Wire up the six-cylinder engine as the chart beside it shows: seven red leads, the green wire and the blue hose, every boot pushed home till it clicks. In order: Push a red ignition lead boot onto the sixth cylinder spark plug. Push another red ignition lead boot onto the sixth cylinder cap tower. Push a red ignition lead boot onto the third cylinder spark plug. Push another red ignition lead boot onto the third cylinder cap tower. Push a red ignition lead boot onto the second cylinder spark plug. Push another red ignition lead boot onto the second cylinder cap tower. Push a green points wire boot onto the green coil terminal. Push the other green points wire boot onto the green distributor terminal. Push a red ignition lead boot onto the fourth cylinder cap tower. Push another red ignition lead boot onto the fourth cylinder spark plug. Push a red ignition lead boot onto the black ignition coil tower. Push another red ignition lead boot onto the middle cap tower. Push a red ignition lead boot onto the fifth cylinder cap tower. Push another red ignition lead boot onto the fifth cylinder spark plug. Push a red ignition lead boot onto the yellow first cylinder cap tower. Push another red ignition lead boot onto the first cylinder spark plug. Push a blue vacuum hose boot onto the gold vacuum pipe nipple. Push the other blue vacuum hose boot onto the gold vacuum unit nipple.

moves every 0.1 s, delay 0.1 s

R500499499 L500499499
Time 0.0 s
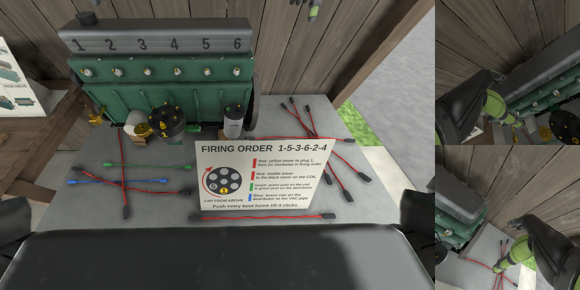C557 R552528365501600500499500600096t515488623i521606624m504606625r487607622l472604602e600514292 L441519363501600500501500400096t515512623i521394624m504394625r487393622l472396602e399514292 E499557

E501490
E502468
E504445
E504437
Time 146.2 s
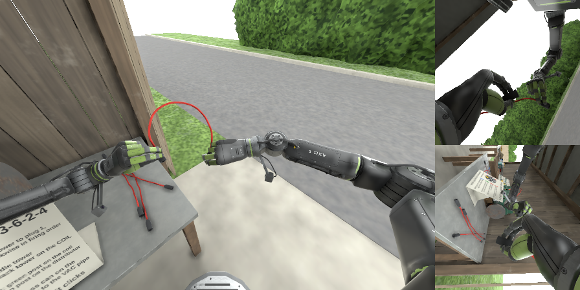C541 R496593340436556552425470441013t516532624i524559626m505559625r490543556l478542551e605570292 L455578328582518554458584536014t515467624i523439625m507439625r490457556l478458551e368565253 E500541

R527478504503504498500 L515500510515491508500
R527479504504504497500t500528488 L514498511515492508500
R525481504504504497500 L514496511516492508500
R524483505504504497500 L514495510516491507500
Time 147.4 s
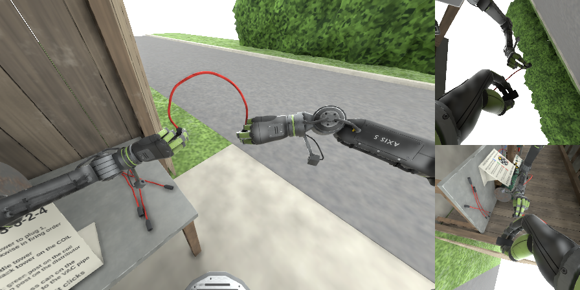C541 R525575348457552574412493453013t514531624i524558626m505560625r490543556l478542551e621554276 L471569344553490584420528553014t515467624i523439625m505439625r490457556l478458551e373572264 E500541

R514498505 L510483509515492508500
R512498505 L509482509515492508500
R511499504 L508483509515492508500
R510500504 L508482508516492508500
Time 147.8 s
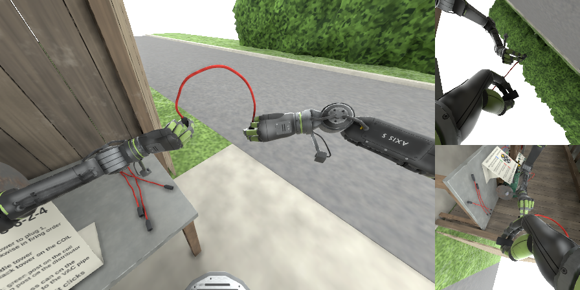C541 R531574350458551575411495454013t514531624i524558626m505560625r490543556l478542551e622554273 L475562349544477587412507546014t515467624i523439625m506439625r490457556l478458551e375574268 E500541

R508502504 L507482507515492508500
R506502503 L506484506515492508500
R505502502 L505486504515492507500
R503501501 L503490503513493506500
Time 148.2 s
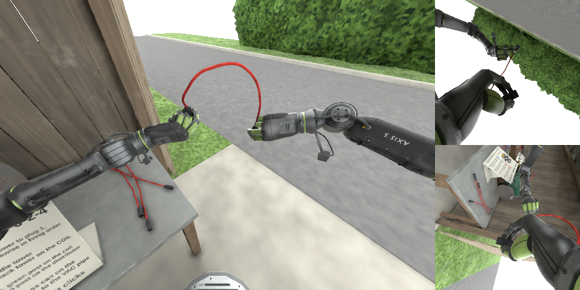C541 R534575352458551575411495454013t514531624i524558626m505560625r490543556l478542551e622555272 L477555352537461584407486535014t515467624i523439625m506439625r490457556l478458551e378576273 E500541

R502500500 L502493502510495505500
R501500500 L501495501507496504500
hold
Rt503529488m500485492
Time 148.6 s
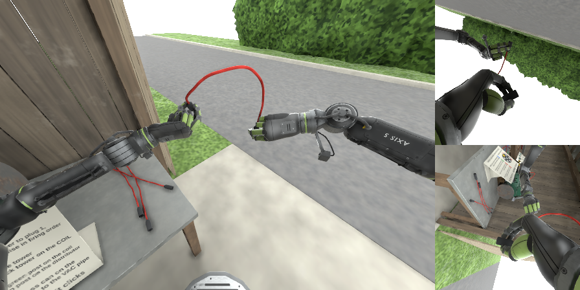C541 R535576353458551575411495454013t514531624i524558626m505560625r490543556l478542551e623556272 L478552353534453581406476525014t514467624i523439625m506439625r490457556l478458551e381579274 E500541

hold
hold
L499499499501500500500
hold
R498499499
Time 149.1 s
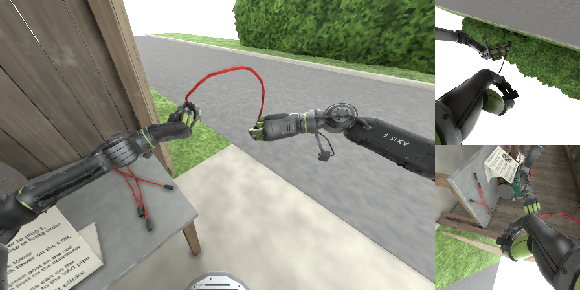C541 R535576353458551575411495454013t514531624i524558626m505559625r490543556l478542551e623556272 L478552353534452581406475525014t514467624i523439625m506439625r490457556l478458551e381579274 E500541

hold
hold
R500498498
hold
hold
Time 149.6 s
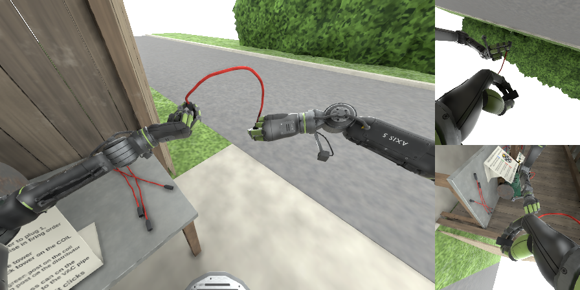C541 R535576353458551575411495454013t514531624i524558626m505559625r490543556l478542551e622556272 L478552353534452581406475525014t514467624i523439625m506439625r490457556l478458551e381579274 E500541

R500499499 B499503502
B498508505
B496514509
B494521512
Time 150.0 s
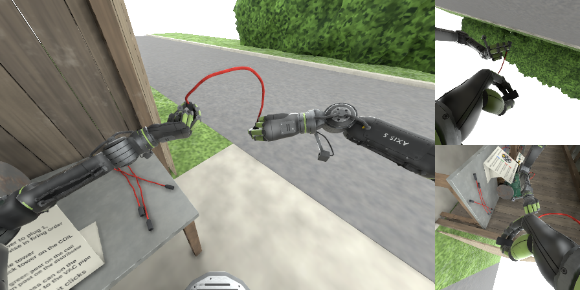C541 R535576352458551575411495454013t514531624i524558626m505559625r490543556l478542551e621556272 L478552353534452581406475525014t514467624i523439625m506439625r490457556l478458551e380579274 E500541

B492527516
B490532519
L498499498 B489536523
B487541526
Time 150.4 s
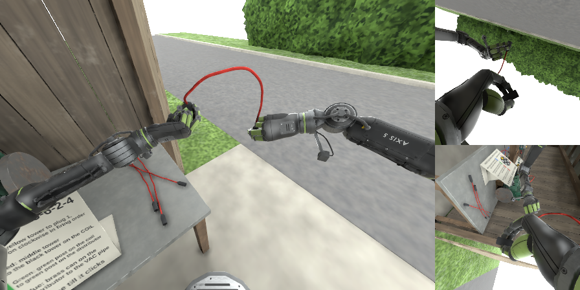C541 R534576352458551575411495454013t514531624i524558626m505559625r490543556l478542551e622556272 L478552353534452581406475525014t514467624i523439625m506439625r490457556l478458551e380579274 E500541

B486546528
B484551531
B483555534
B482558536
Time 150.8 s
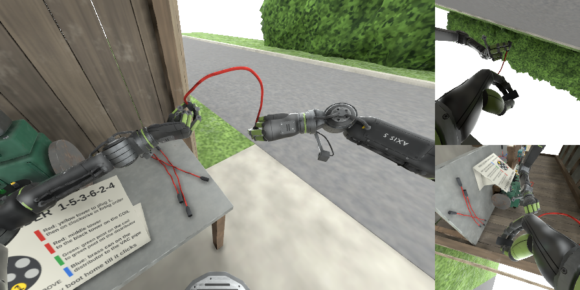C541 R534576352458551575411495454013t514531624i524558626m505559625r490543556l478542551e622556272 L478552353534452581406475525014t514467624i523439625m506439625r490457556l478458551e380579274 E500541

B481561537
B480563539
B479564540
B478566541
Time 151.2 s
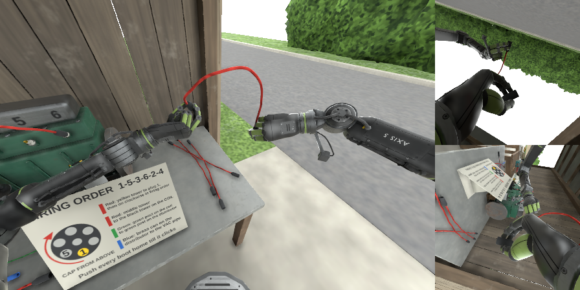C541 R535576352458551575411495454013t514531624i524558626m505559625r490543556l478542551e623556272 L478552353534452581406475525014t515467624i523439625m506439625r490457556l478458551e380579274 E500541

B478568541
B478568542
B478568542
Lt502472488i499513495 B478568542
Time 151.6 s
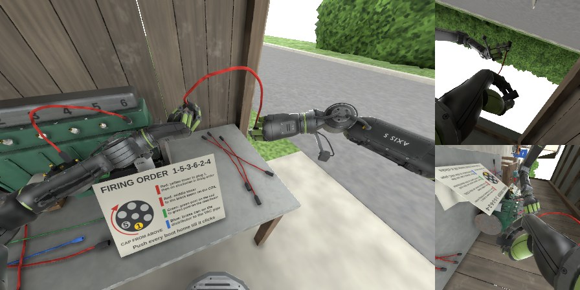C541 R535576352458551575411495454013t514531624i524558626m505559625r490543556l478542551e623556272 L478552353534452581406475525014t514467624i523439625m506439625r490457556l478458551e381579274 E500541

B479566540
B480564539
B480562538
B481559537
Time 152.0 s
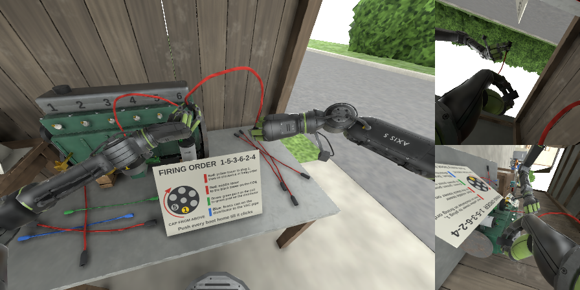C541 R535576352458552575411495454013t514531624i524558626m505559625r490543556l478542551e623556272 L478552353534452581406475525014t513467624i524439625m506439625r490457556l478458551e381579274 E500541

B482556535
B483553533
B485549530
Lt504471488i498512496 B486545528
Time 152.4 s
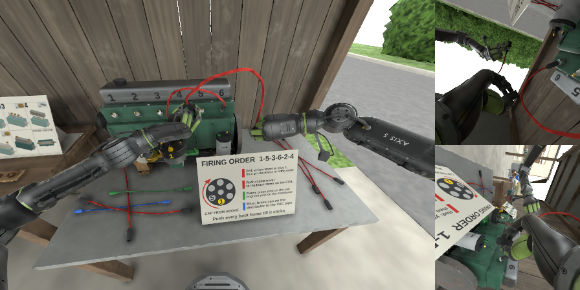C541 R535576352458552575411495454013t514531624i524558626m505559625r490543556l478542551e623556272 L478552353534452581406475525014t513467624i524440625m506439625r490457556l478458551e381579274 E500541

B488541525
Rt504528488i497484493 B489536522
B491530518
B493524515
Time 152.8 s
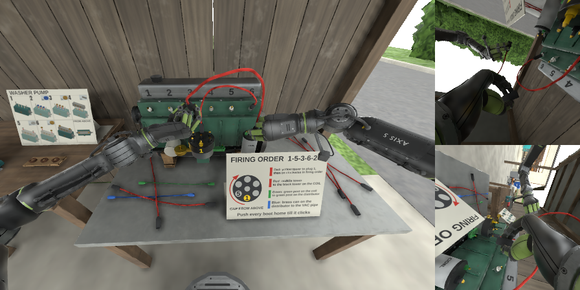C541 R535576353458552575411495454013t514531624i524558626m505559625r490543556l478542551e623556272 L478552353534452581406475525014t513467624i525440625m506438625r490457556l478458551e381579274 E500541

B495518511
Lt505471488i497512496 B496513508
B498507504
hold
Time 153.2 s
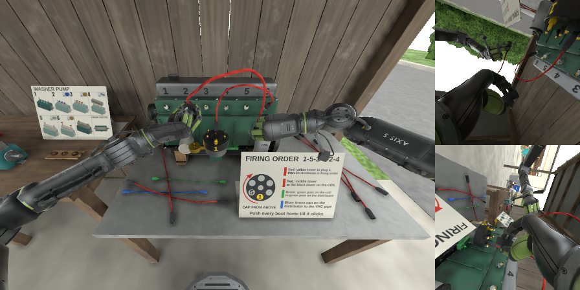C541 R535576353458552575411495454013t515531624i524558625m506559625r490543556l478542551e623556272 L478552353534452581406475525014t513467624i525439625m506438625r490457556l478458551e381579275 E500541

hold
hold
hold
hold
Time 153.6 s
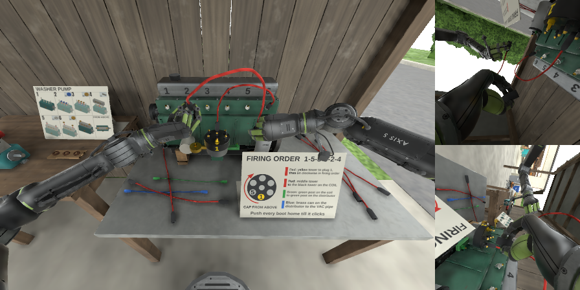C541 R535576353458551575411495454013t515531624i524558625m506559625r490543556l478542551e622556272 L478552353534452581406475525014t514467624i524439625m506439625r490457556l478458551e380579274 E500541

hold
hold
hold
R497497507498501501500 L501505511501503498500
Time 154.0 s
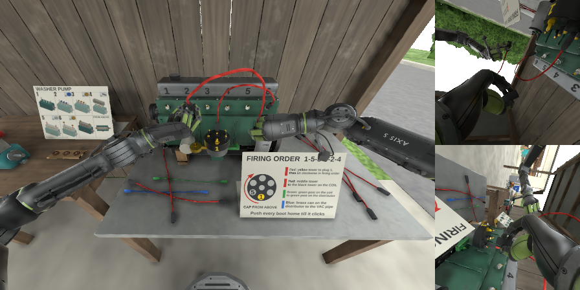C541 R535576353458551575411495454013t515531624i524558625m506559625r490543556l478542551e623556272 L478552353534452581406475525014t514467624i524439625m506439625r490457556l478458551e381579274 E500541

R492495516495502502500 L502511524502506496500
R485496524494502502500 L504516535502507495500
R479498528495502501500 L506518542502507495500
R474500529496501501500 L508519544501505496500
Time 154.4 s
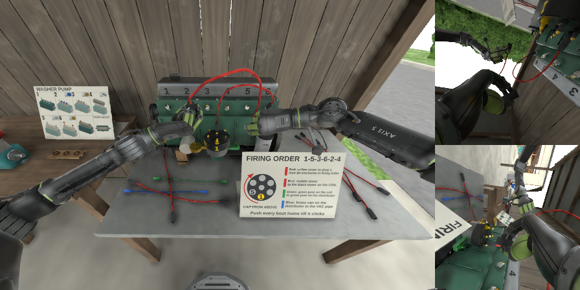C541 R532575359459555573411490456013t515531624i524558625m506559625r490543556l478542551e618555279 L479556363537449577407479531014t514467624i524439625m506439625r490457556l478458551e386582280 E500541

R470502527496500501500 L509518543500502498500
R467506524496499500500 L510516541499499500500t506471488i498513495
R467508520498498499500 L510514538498497502500
R472508515499497499500 L509511532498495503500
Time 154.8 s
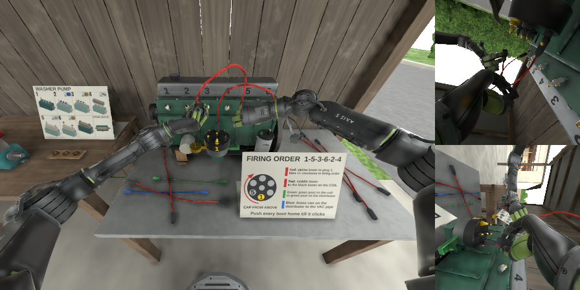C541 R519577371458560569411486457013t515531624i524558625m506559625r490543556l478542551e606555292 L483564381539447575408482535014t514467624i524439625m506439625r490457556l478458551e399585291 E500541

R478506509499497499500 L508508527497494504500
R487503504500498499500 L506505519498494504500
R494501501 L504502512498495503500
L502501506
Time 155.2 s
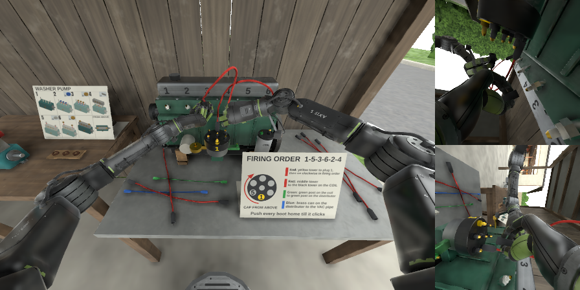C541 R510580376456561566412487454013t515531624i524558625m506559625r490543556l478542551e596556299 L487569394536451580407479529014t515467624i524439625m506439625r490457556l478458551e408584297 E500541

hold
hold
R500499499500499500500
hold
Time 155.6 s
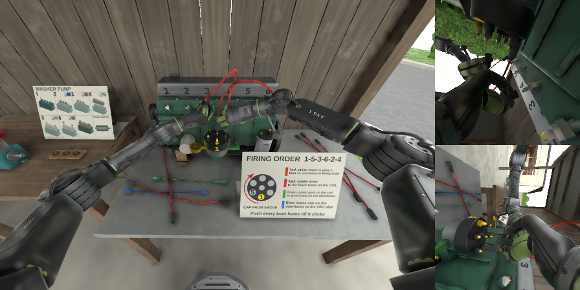C541 R509581377456561566412487454013t515531624i524558625m506559625r490543556l478542551e596556300 L487570396535453581406478527014t515467624i524439625m506439625r490457556l478458551e409583298 E500541

hold
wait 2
L499499499
hold
hold
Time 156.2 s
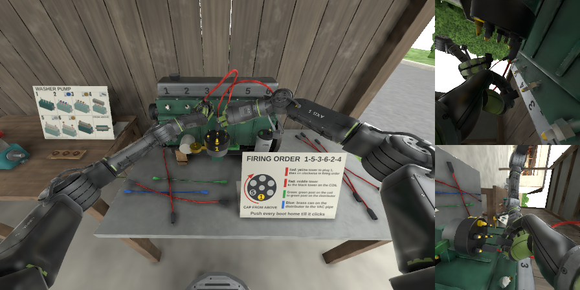C541 R509581377456561565413487453013t515531624i524558625m506559625r490543556l478542551e596557300 L487570396535453581406478527014t515467624i524439625m506439625r490457556l478458551e408583298 E500541

hold
L500499499
L500500500501499501500
L501501501
L501501502501499502500
L501502502
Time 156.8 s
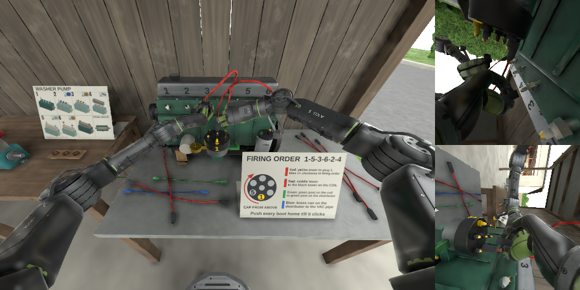C541 R509581377456561565413487453013t515531624i524558625m506559625r490543556l478542551e596556300 L487570396534452581406477526014t515467624i524439625m506439625r490457556l478458551e409584298 E500541

L500502502
L500502502
L500501502
L500501502
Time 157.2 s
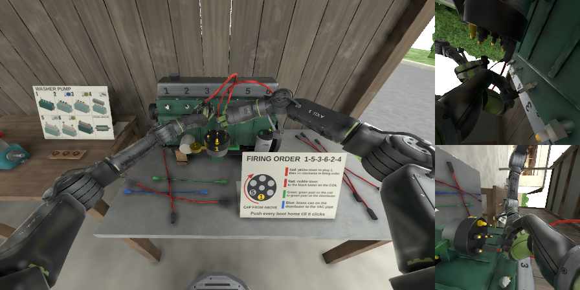C541 R509581377456561565413487453013t515531624i524558625m506559625r490543556l478542551e596556300 L487572398535452581407475525014t515467624i524439625m506439625r490457556l478458551e410584299 E500541

L500501501
L500501502t504471488i497514494
L500502502
Rt502529489i496484493 L500502502
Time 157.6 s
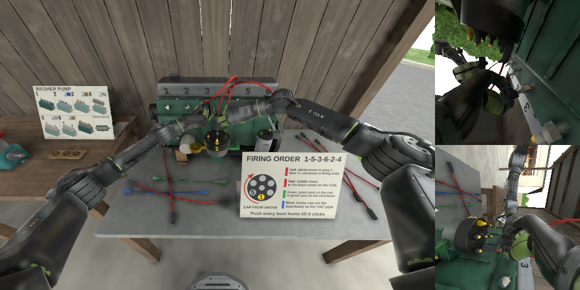C541 R509581377456561566413487453013t515531624i524558625m506559625r490543556l478542551e596556300 L487573399535452581407475525014t515467624i524439625m506439625r490457556l478458551e412584300 E500541

L500502503
L500499499
hold
hold
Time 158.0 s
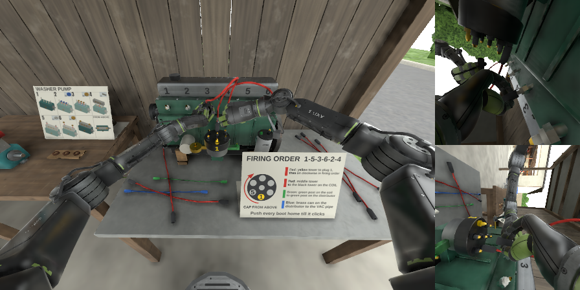C541 R509581377456561566413487453013t514531624i523558625m505559625r490543556l478542551e595557300 L487573400535452581407475525014t514467624i523439625m506439625r490457556l478458551e412584300 E500541

hold
hold
hold
L499499501499501497500
L499500502498502495500t507466484i497516494m499516492
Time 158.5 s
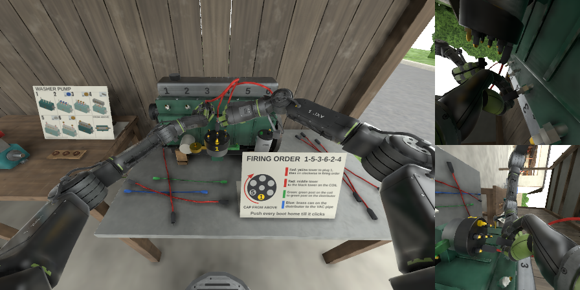C541 R509581377456561565413487453013t514531624i523558625m505559625r490543556l478542551e596557300 L487573399535452581407475525014t514467624i523439625m506439625r490457556l478458551e412584300 E500541

L500502503498502496500t507465483i497517493m499517492
L501504505t507464483
L501506506i499518493
L501506506
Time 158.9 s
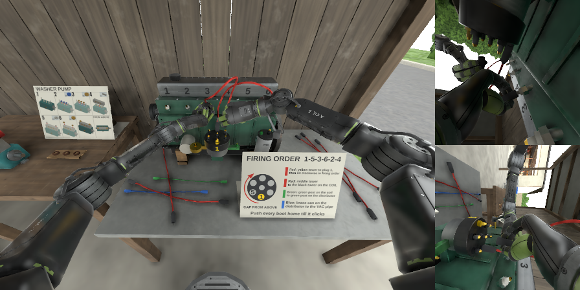C541 R509581377456561566413487453013t514531624i523558625m505559625r490543556l478542551e596557300 L487574401534452581406481528013t513467624i522439625m505439625r490457556l478458551e415585301 E500541

L500507507
L499508509
L498509510
L498510510t509464483i496515494
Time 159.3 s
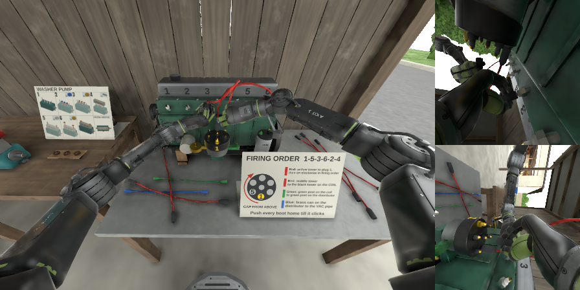C541 R509581377456561566413487453013t514531624i523558625m505559625r490543556l478542551e595557301 L488575403535451580406481529013t510467624i525441624m505438625r490457556l478458551e417585303 E500541

L498508509
L498507508
L499503504
L498499501
